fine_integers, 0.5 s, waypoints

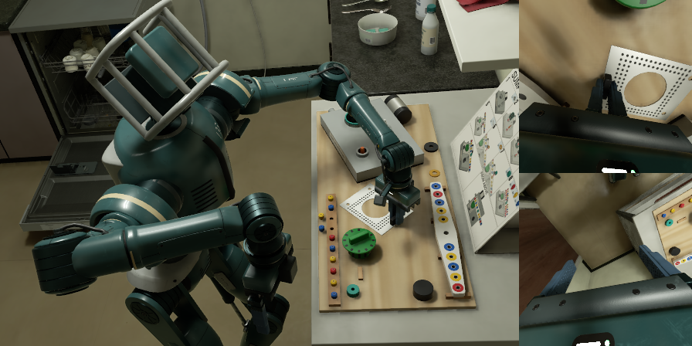R 382 -292 338, 0 0 -100, 0 100 0, 110. L 485 244 27, 0 0 -100, -86 50 0, 10. Base. Camera 709 -885 1236, -35 66 -66, 92 36 -13
38171,-29211,33834,-2,-31415,-2,11000,48468,24385,2743,15665,-27224,71,1010,0,0,0

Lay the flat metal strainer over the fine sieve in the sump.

38166,-29213,33836,-2,-31416,-1,11000,46722,26502,10213,18737,-25233,91,0,-9,15,1
